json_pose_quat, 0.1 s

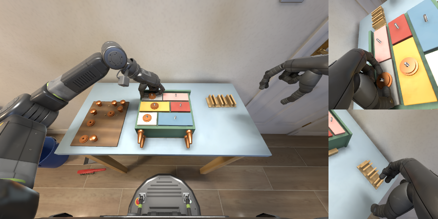R 381 -345 229, 0 0 -100, 94 33 0, 55, tips 15 12 125, 24 81 125, 6 82 125, -10 40 66, -22 39 59. L 487 54 101, 1 2 -100, -25 97 1, 17, tips 18 -24 107, 17 -68 108, 7 -45 63, -10 -42 56, -22 -42 51. Base. Head 0 46. Camera 133 -1 469, 60 0 -80, 0 -100 0
{"right": {"position": [0.381, -0.345, 0.229], "rotation": [0.001, -0.578, -0.816, 0.002], "gripper": 0.055, "thumb": [0.015, 0.012, 0.125], "index": [0.024, 0.081, 0.125], "middle": [0.006, 0.082, 0.125], "ring": [-0.010, 0.040, 0.066], "little": [-0.022, 0.039, 0.059]}, "left": {"position": [0.487, 0.054, 0.101], "rotation": [0.005, -0.125, 0.992, 0.007], "gripper": 0.017, "thumb": [0.018, -0.024, 0.107], "index": [0.017, -0.068, 0.108], "middle": [0.007, -0.045, 0.063], "ring": [-0.010, -0.042, 0.056], "little": [-0.022, -0.042, 0.051]}, "base": [0.000, 0.000, 0.000], "head": [0.001, 0.800]}

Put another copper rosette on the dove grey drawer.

{"right": {"thumb": [0.015, 0.011, 0.125], "little": [-0.021, 0.039, 0.059]}, "left": {"position": [0.488, 0.054, 0.098], "gripper": 0.002, "thumb": [0.018, -0.037, 0.102], "index": [0.020, -0.053, 0.102], "ring": [-0.010, -0.043, 0.056]}}
